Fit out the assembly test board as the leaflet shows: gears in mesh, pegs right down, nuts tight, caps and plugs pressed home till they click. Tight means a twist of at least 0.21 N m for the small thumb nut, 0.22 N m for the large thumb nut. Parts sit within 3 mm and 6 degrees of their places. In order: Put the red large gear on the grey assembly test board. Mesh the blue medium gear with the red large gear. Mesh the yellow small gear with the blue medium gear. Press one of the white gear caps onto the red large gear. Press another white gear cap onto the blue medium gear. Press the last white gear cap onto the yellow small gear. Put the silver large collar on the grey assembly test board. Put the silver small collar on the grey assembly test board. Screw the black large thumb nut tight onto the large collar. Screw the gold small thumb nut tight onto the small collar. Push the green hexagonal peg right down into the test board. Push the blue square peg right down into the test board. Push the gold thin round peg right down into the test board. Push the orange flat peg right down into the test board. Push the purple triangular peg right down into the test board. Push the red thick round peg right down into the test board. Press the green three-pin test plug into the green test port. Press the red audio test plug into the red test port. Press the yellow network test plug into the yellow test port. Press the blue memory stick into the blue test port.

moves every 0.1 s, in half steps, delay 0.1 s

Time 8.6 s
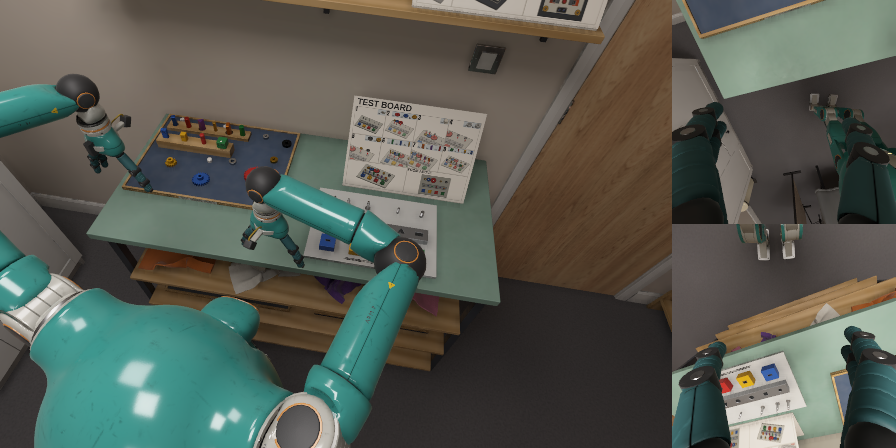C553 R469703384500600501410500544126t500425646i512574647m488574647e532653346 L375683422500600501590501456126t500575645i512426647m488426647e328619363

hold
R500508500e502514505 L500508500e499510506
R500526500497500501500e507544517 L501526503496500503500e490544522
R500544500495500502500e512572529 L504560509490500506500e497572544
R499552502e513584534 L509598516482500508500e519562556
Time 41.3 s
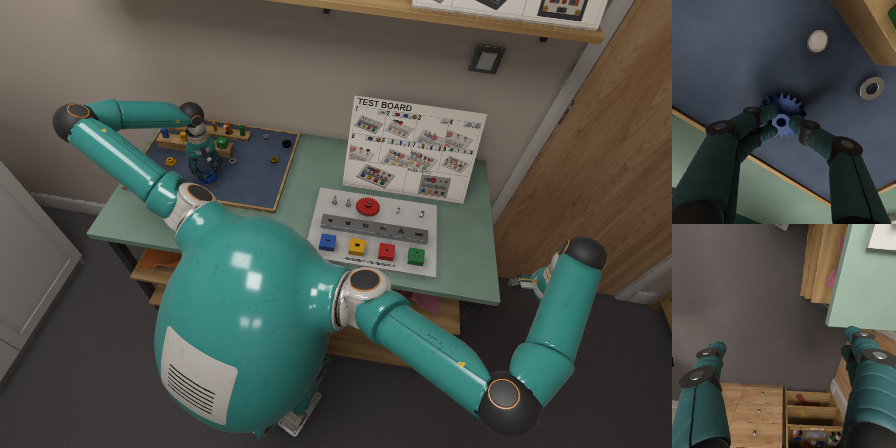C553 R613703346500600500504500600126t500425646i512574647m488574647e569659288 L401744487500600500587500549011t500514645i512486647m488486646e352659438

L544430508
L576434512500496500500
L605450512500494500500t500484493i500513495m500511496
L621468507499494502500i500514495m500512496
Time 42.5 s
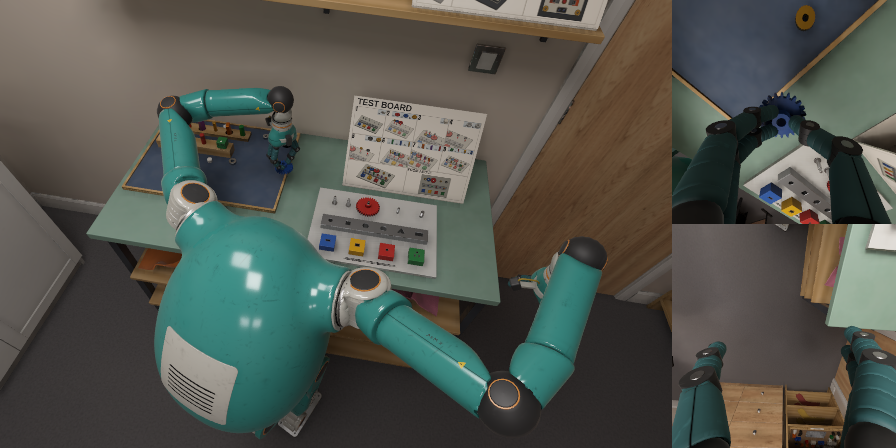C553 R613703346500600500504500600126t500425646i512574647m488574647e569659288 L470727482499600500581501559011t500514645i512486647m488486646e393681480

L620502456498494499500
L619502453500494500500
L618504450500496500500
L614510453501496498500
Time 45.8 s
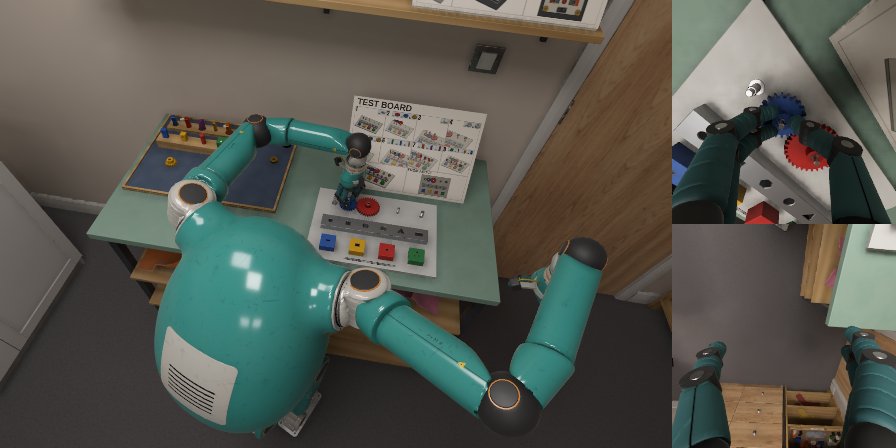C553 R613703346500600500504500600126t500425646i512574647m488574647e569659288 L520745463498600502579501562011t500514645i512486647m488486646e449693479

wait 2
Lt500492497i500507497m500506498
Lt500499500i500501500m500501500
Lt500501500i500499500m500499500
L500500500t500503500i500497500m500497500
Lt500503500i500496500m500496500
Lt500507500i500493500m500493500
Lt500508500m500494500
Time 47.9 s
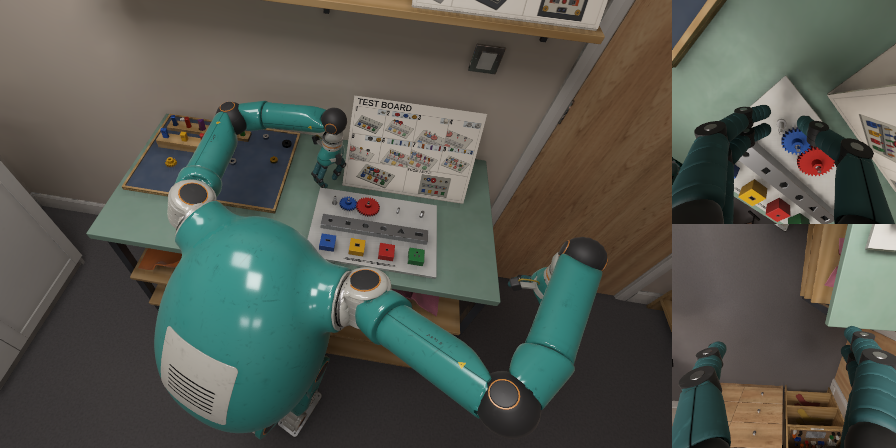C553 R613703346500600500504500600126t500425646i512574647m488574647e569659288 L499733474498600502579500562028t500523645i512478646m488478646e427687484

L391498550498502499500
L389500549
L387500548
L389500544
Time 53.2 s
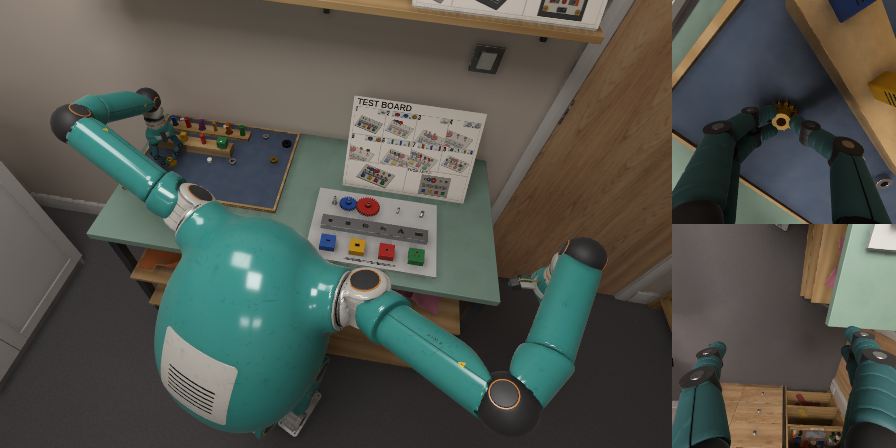C553 R613703346500600500504500600126t500425646i512574647m488574647e569659288 L365747504500600500579500561011t500514645i512484646m488486646e352658437

Lm500511496
hold
hold
L500482500
L504462500e494498485
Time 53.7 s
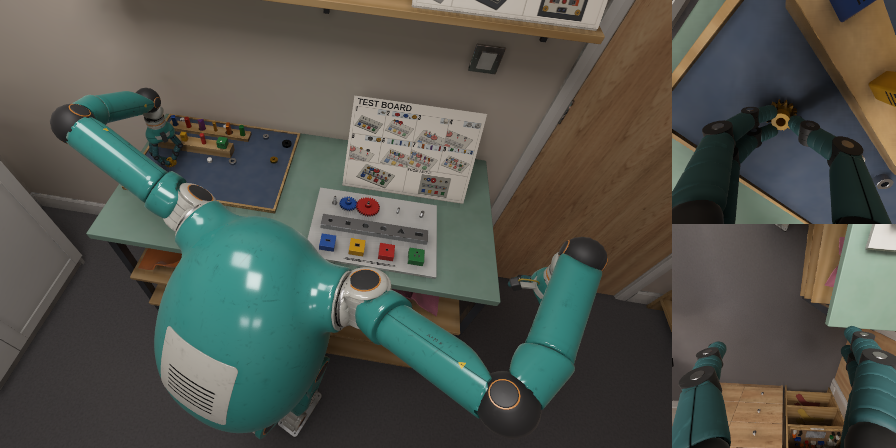C553 R613703346500600500504500600126t500425646i512574647m488574647e569659288 L365747504500600500579500561011t500513645i512485646m488486646e352658437

L521440503
L546430503
L579436502500498500500
L606450503500496500500
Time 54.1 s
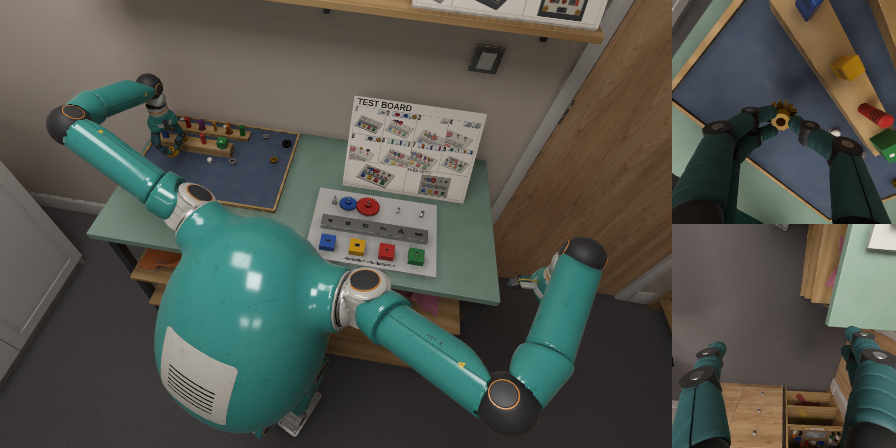C553 R613703346500600500504500600126t500425646i512574647m488574647e569659288 L372733504500600500579500561011t500513645i512485646m488486646e351657434

L621468500
L625484495498498499500
L627494492498496499500
L628498488
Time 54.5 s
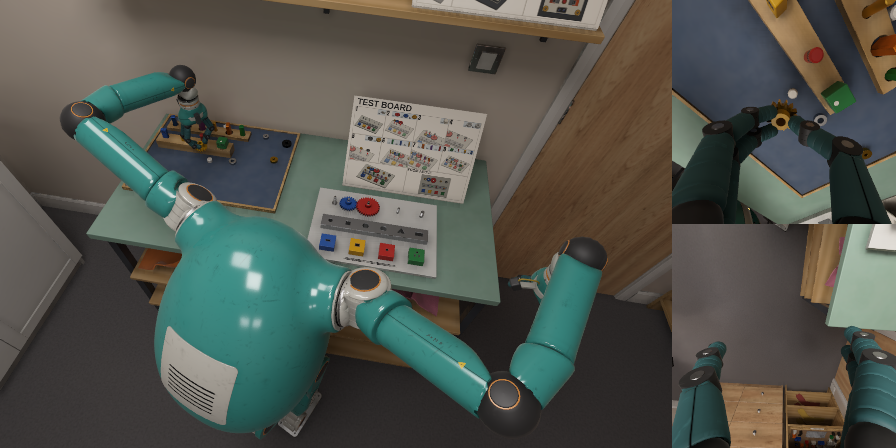C553 R613703346500600500504500600126t500425646i512574647m488574647e569659288 L399727504500600500577500563011t500513645i512485646m488486646e354660442

L628500483500498500500
L625500479500496500500
L624500477e558542573
L624500472498498499500e570540572
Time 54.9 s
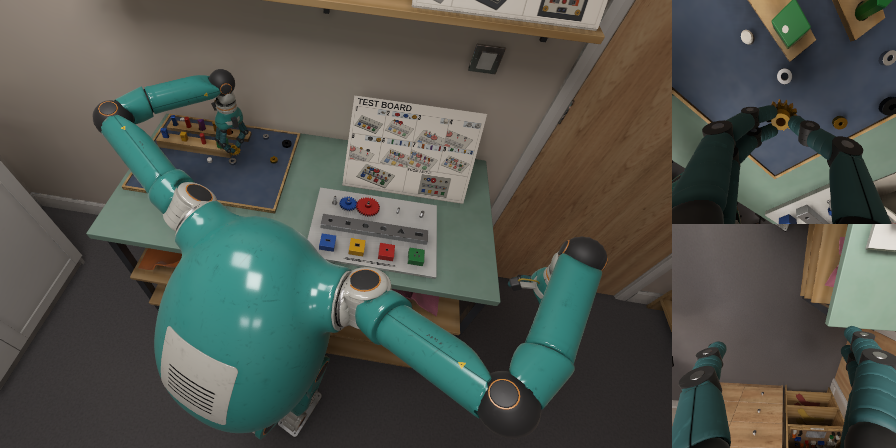C553 R613703346500600500504500600126t500425646i512574647m488574647e569659288 L427727500500600500576500565011t500513645i512485646m488486646e362671458

L623498467498496499500e581540569
L621502461e589534562
L621502457501498498500
L616500454501496498500
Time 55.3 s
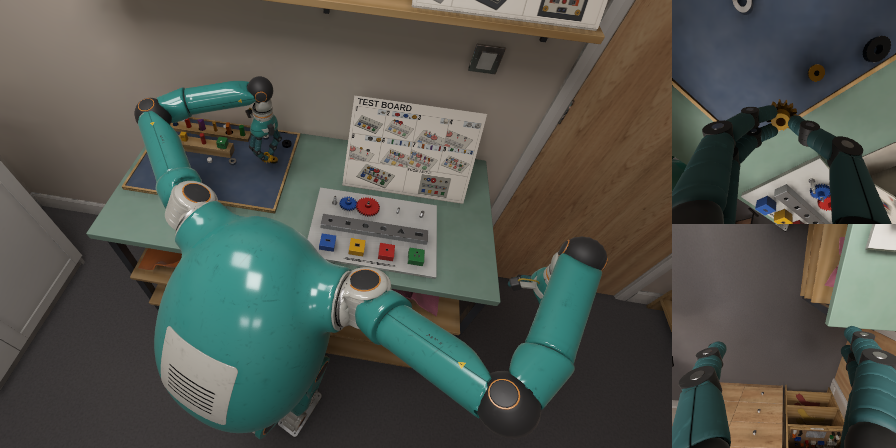C553 R613703346500600500504500600126t500425646i512574647m488574647e569659288 L455727492500600500575500567011t500513645i512485646m488486646e380679474

L616500450
L616500447500498500500
L613502443500496500500
L610506439e618504510
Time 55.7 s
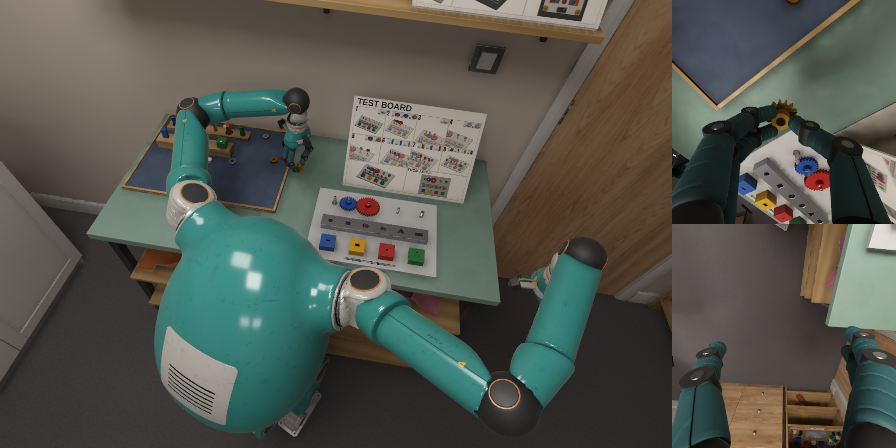C553 R613703346500600500504500600126t500425646i512574647m488574647e569659288 L481727481500600500573500569011t500513645i512485646m488486646e404684483

L604512438
L597516439499498497500
L575524450
L551530464
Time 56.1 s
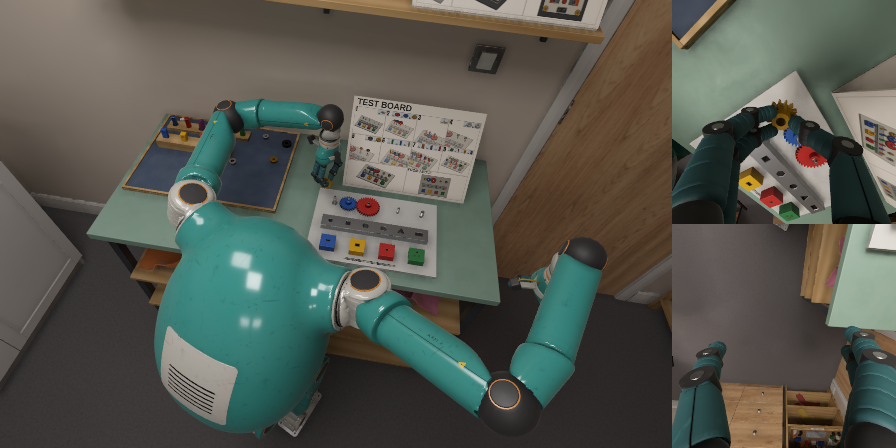C553 R613703346500600500504500600126t500425646i512574647m488574647e569659288 L503730468500600500572500570011t500513645i512485646m488486646e429686484

L527526480500500500500
L510518494
L500512500
hold
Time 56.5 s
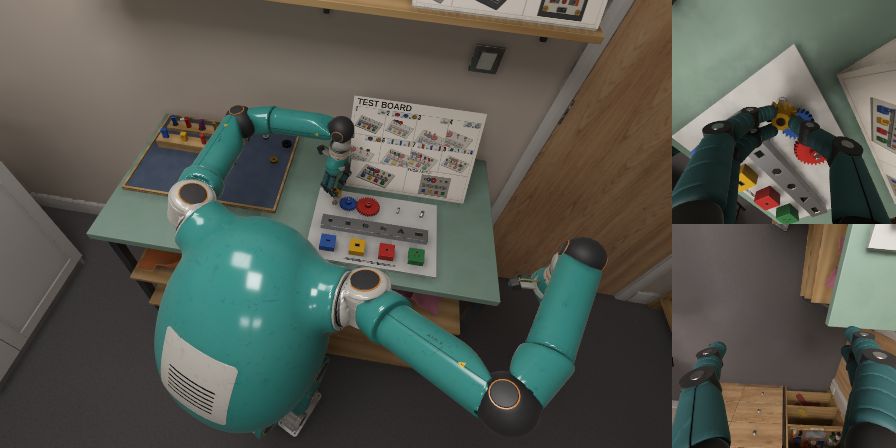C553 R613703346500600500504500600126t500425646i512574647m488574647e569659288 L509735465500600500572500570011t500513645i512485646m488486646e437689482

hold
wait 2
L502504501
L502508501499502502500
L501510498
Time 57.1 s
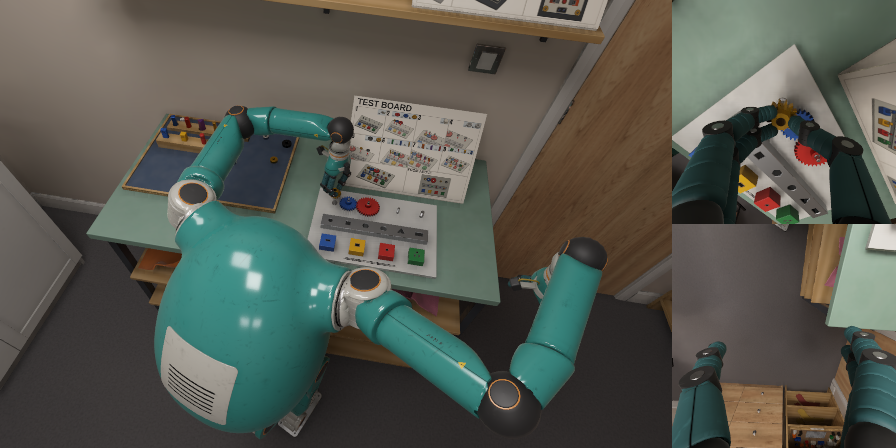C553 R613703346500600500504500600126t500425646i512574647m488574647e569659288 L508736465500600500572500570011t500513645i512485646m488486646e437689483

L501510498
L500514500
L500514500
L500508500
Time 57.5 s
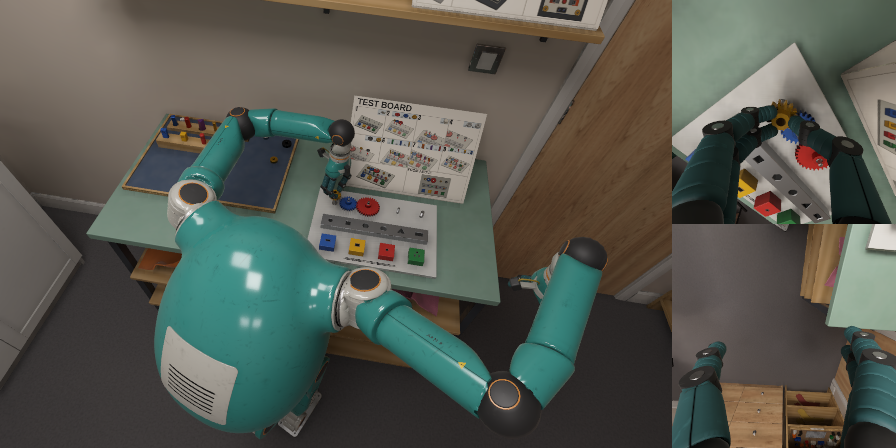C553 R613703346500600500504500600126t500425646i512574647m488574647e569659288 L509738465500600499572501569011t500513645i512485646m488486646e437691482

hold
hold
L500508500
L500518500
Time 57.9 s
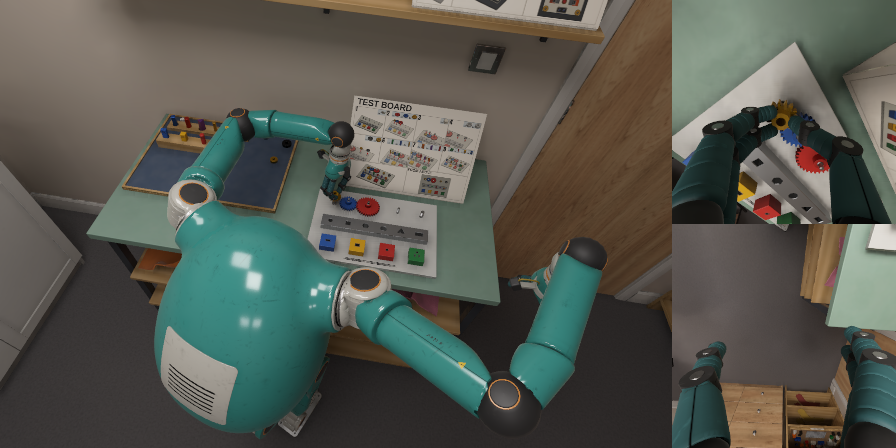C553 R613703346500600500504500600126t500425646i512574647m488574647e569659288 L509739465500600499572501569011t500513645i512485646m488486646e437691482

L500522500
L500520500
L500520500
L500518500
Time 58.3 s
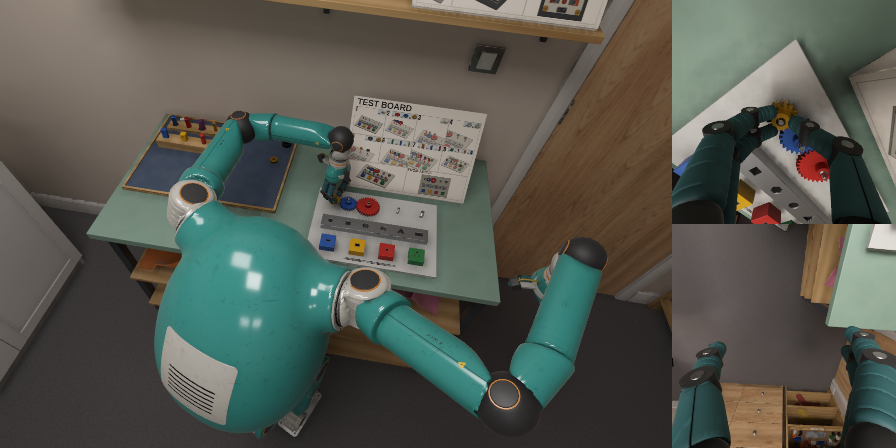C553 R613703346500600500504500600126t500425646i512574647m488574647e569659288 L509744465500600499572501569011t500513645i512485646m488486646e437693482

hold
hold
L500500500
hold
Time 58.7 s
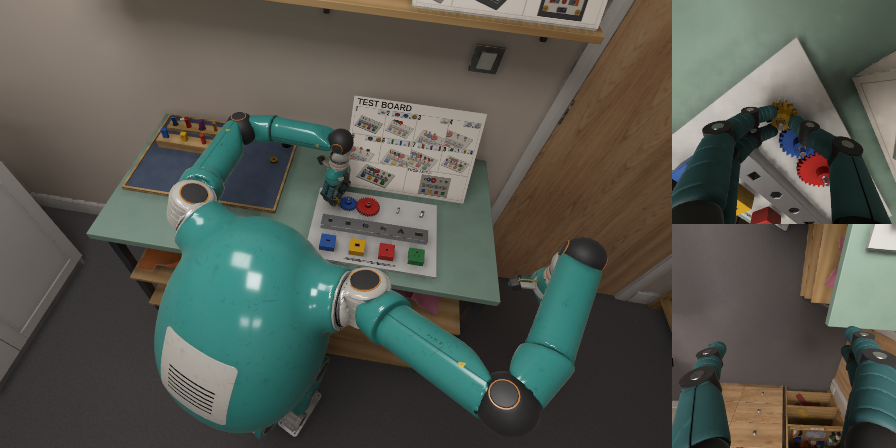C553 R613703346500600500504500600126t500425646i512574647m488574647e569659288 L509745465500600499572501569011t500513645i512485646m488486646e437694482

hold
Lt500493497i500507498m500506498
Lt500501500i500501500m500501500
Lt500501500i500498500m500498500
Lt500502500i500497500m500497500
Lt500503500i500496500m500496500
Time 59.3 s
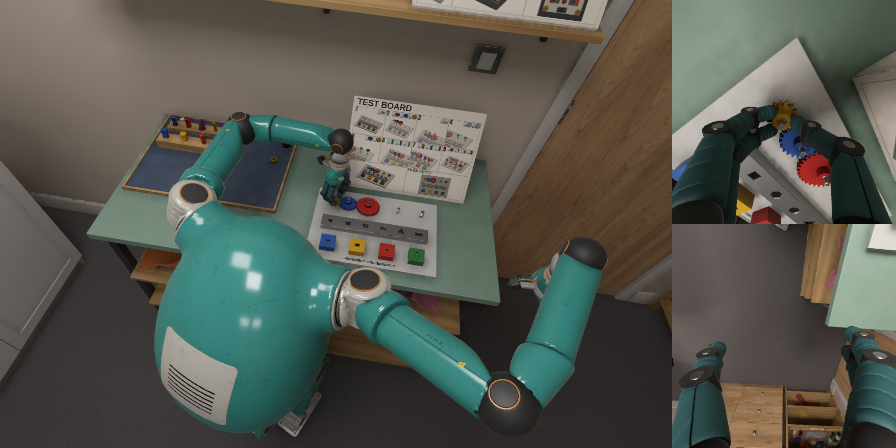C553 R613703346500600500504500600126t500425646i512574647m488574647e569659288 L509745464500600499572501569015t500516645i512483646m488485646e437694482

Lt500507500i500494500m500494500
hold
Li500498500
hold
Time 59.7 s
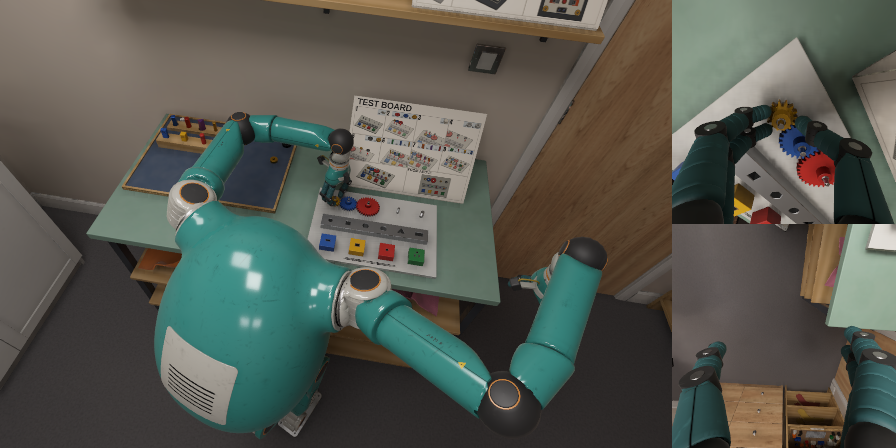C553 R613703346500600500504500600126t500425646i512574647m488574647e569659288 L509746465500600499572501569027t500522645i512478646m488479646e437695482

Li500500501
L500488500
L500470500t500501500
L485458510
L457456529501504503500
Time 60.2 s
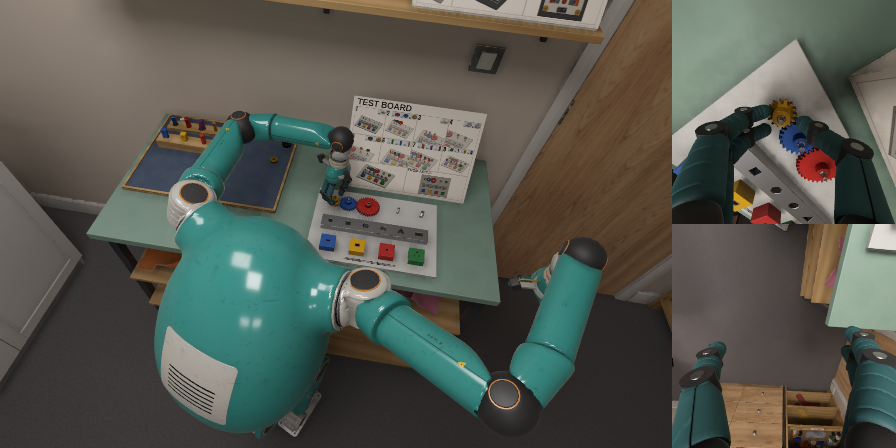C553 R613703346500600500504500600126t500425646i512574647m488574647e569659288 L509742465500600499572501569028t500523645i512477647m488478646e437693482

L428464545499510502500m500499501
L409478555500516500500
L398490558500518500500
L395494559500520500500
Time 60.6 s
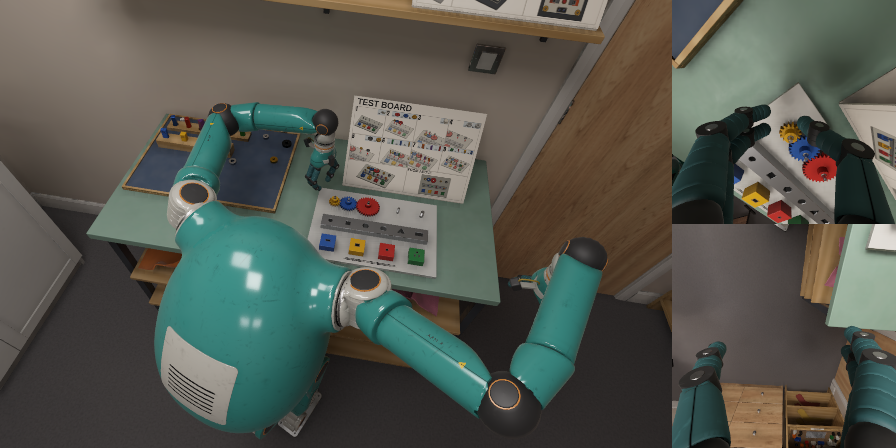C553 R613703346500600500504500600126t500425646i512574647m488574647e569659288 L494735473499600500577501564029t500524645i512477647m488477647e422689484

L396496557500520500500
L392500555500520500500e392478477
L392502553500520500500
L391500550500520500500
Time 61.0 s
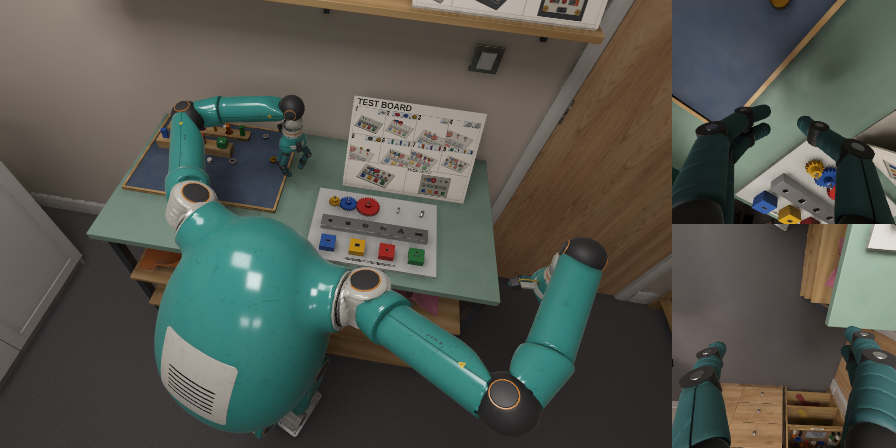C553 R613703346500600500504500600126t500425646i512574647m488574647e569659288 L471734486500600500586500552029t500524645i512477647m488477647e397685481

L392500548500520500500
L391500545500520500500
L388500542500518500500
L388500539500518500500
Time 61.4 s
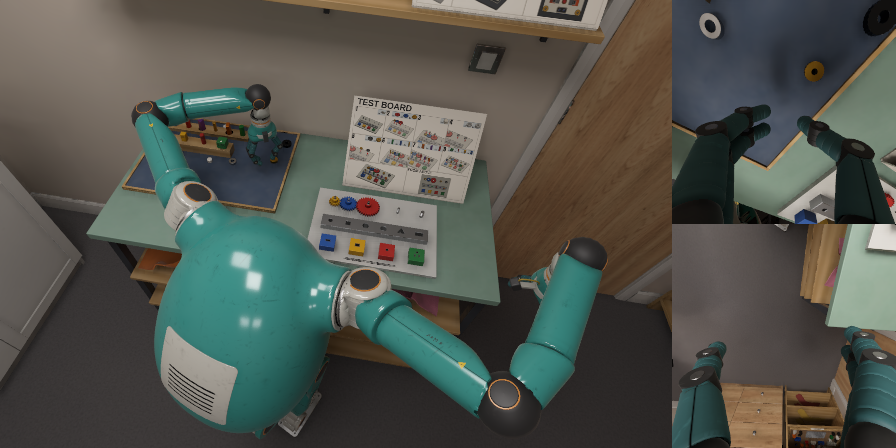C553 R613703346500600500504500600126t500425646i512574647m488574647e569659288 L446734496500600500593500538029t500524645i512477647m488477647e376680472

L384502537502520501500
L384504533502520501500
L387508527500520500500
L392514523500518500500
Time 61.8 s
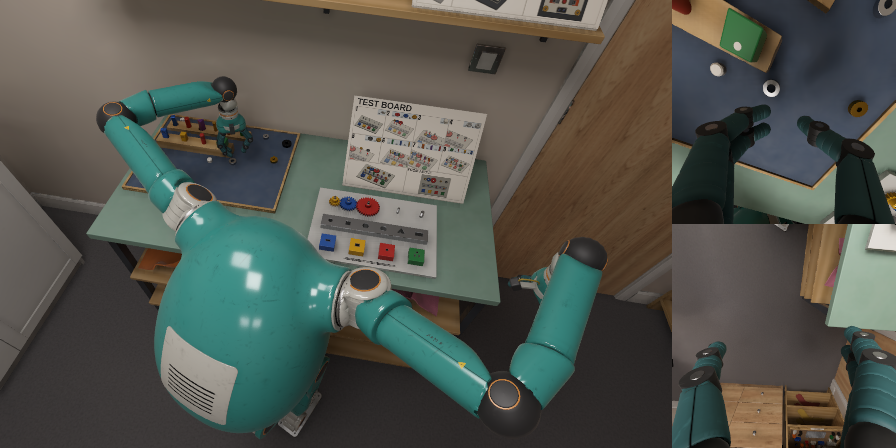C553 R613703346500600500504500600126t500425646i512574647m488574647e569659288 L420735504500600500597500524029t500524645i512477647m488477647e362672458

L408522518500514500500
L432526511
L459524505502502501500
L481520501
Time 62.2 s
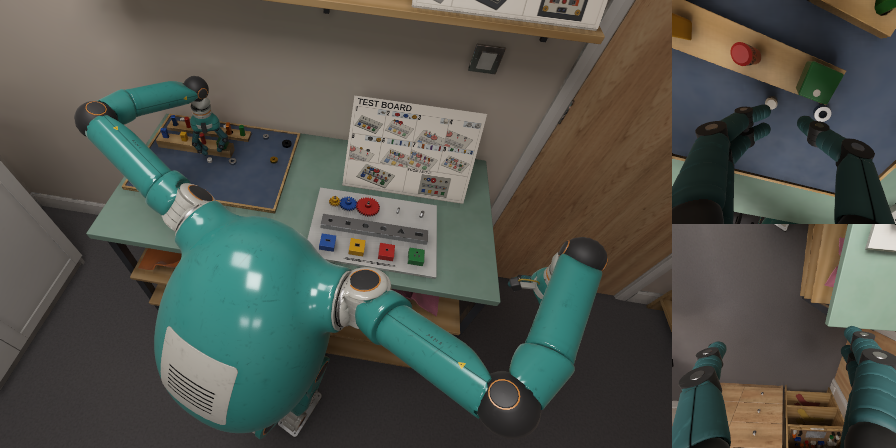C553 R613703346500600500504500600126t500425646i512574647m488574647e569659288 L399740508500600500599500514029t500524645i512477647m488477647e356665449

L495514502
L500506500
L500502500
hold
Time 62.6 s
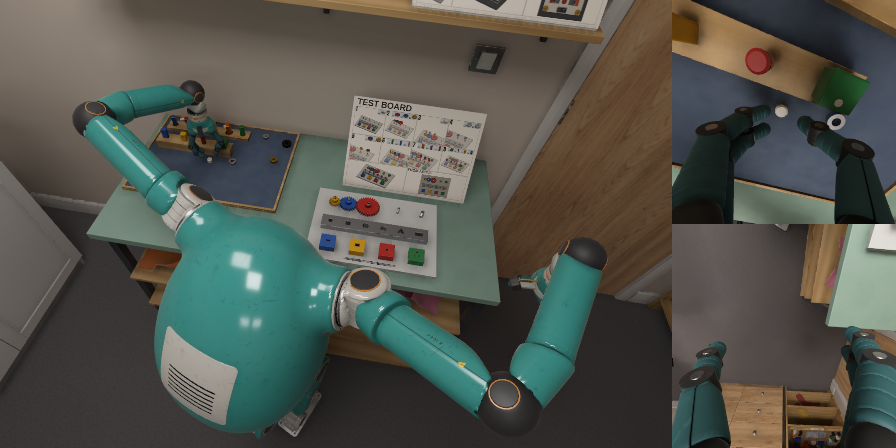C553 R613703346500600500504500600126t500425646i512574647m488574647e569659288 L398742508500600501599500514029t500524645i512477647m488477647e356665449

hold
hold
L500502496500488500500t500499500i500502499m500502499
L500504491498476499500t500495499i500505499m500506499
L500506491498470499500t500499500i500502499m500502499
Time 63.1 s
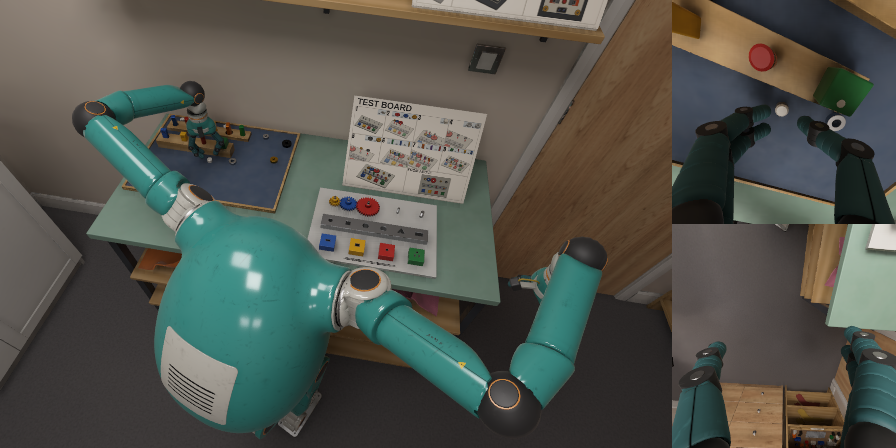C553 R613703346500600500504500600126t500425646i512574647m488574647e569659288 L398742508500600501598500520028t500523645i512478646m488478647e356665449

L500506491500470500500t500494499i500505499m500506499
L499508493500470500500t500501501i500499501m500499501
L500510496500472500500m500498501
L499518497500484500500
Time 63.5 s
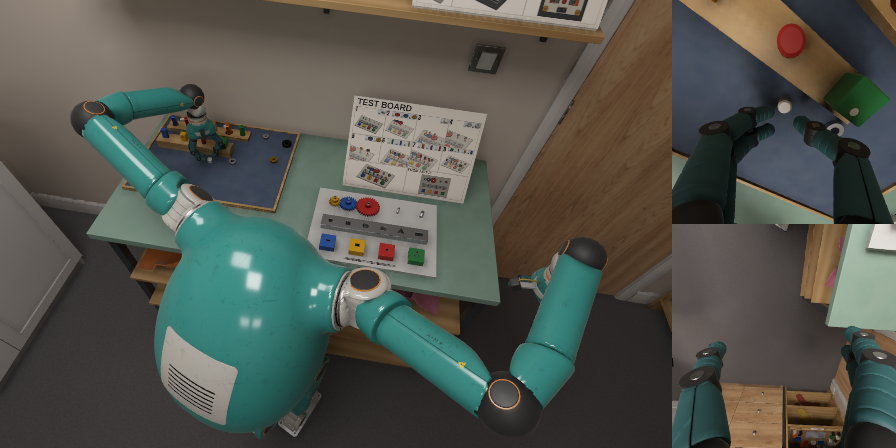C553 R613703346500600500504500600126t500425646i512574647m488574647e569659288 L398744506500600500591500542021t500520645i512481646m488482646e356664448

L501526498i500499500
L500524500
L500516500500500500500
L500508500
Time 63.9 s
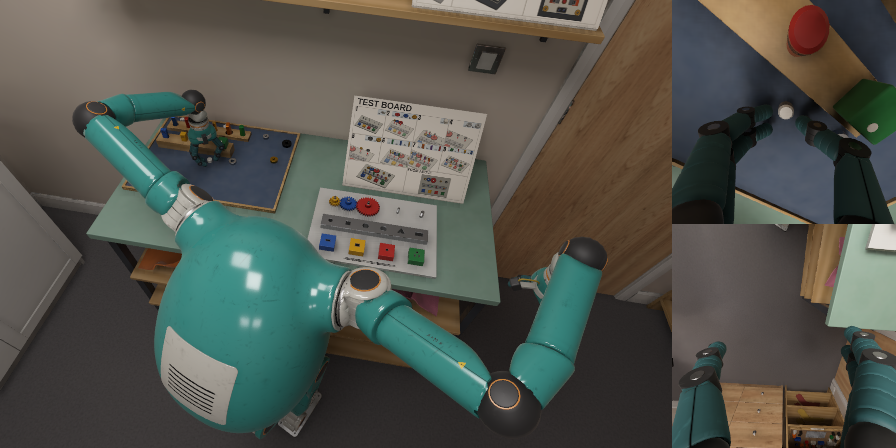C553 R613703346500600500504500600126t500425646i512574647m488574647e569659288 L398749506500600500589500546025t500522645i512480647m488480647e356665449

L500504500
hold
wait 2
Lt500495500i500505500m500506500
hold
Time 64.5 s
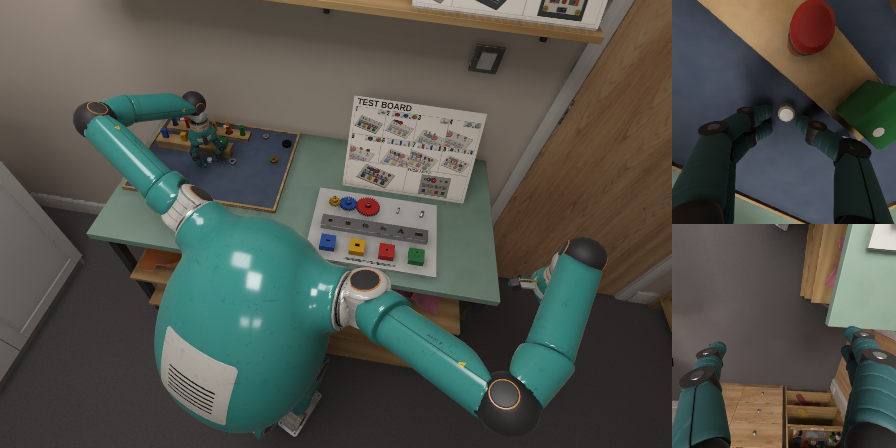C553 R613703346500600500504500600126t500425646i512574647m488574647e569659288 L398750506500600500589500546023t500521646i512480647m488480647e356665449

Lt500495500i500505500
Lt500497499i500502499m500503499
Lt500494498i500505498m500505498
Lt500501500i500500501m500501500
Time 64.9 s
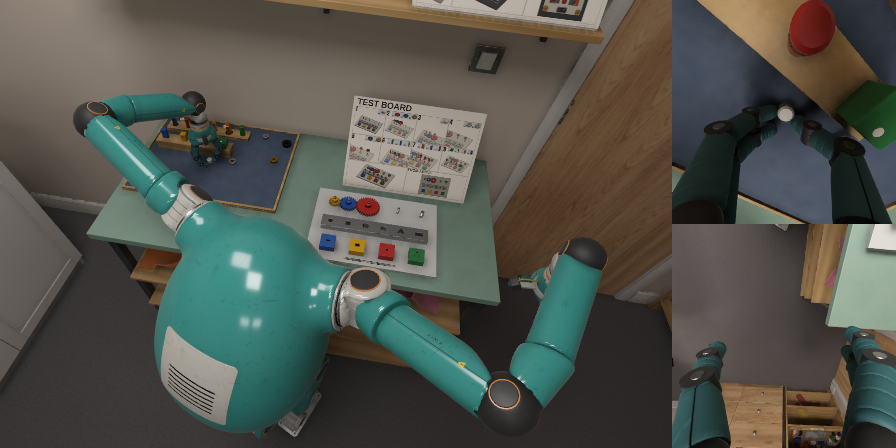C553 R613703346500600500504500600126t500425646i512574647m488574647e569659288 L398750506500600500589500546013t500516645i512485646m488486646e356665449

L500500496t500498500i500502500m500502500
L500500488t500495498i500505498m500503499
L498500483t500493498i500506498m500505499
L496500482t500495499i500505499m500503499
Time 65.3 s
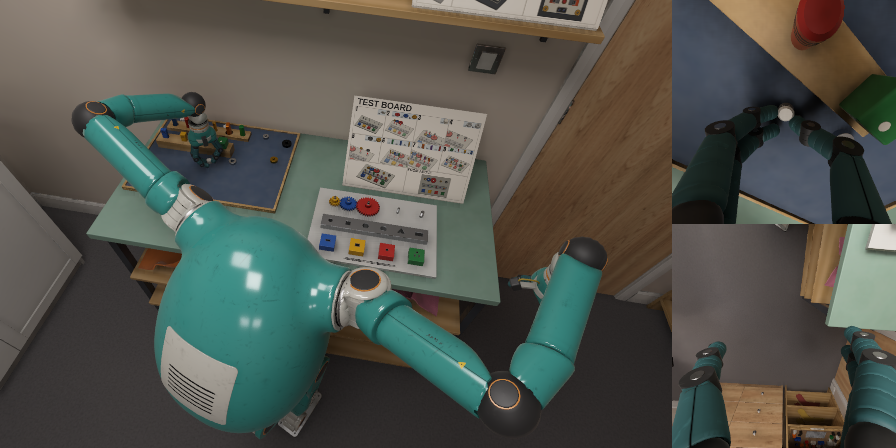C553 R613703346500600500504500600126t500425646i512574647m488574647e569659288 L398750504500600500589500546009t500513644i512486646m488489646e356664448

L496500486t500497499i500503499m500501500e494498490
L497502494t500501500i500502499m500498500
Lt500499500i500503499m500499500
Lt500499500
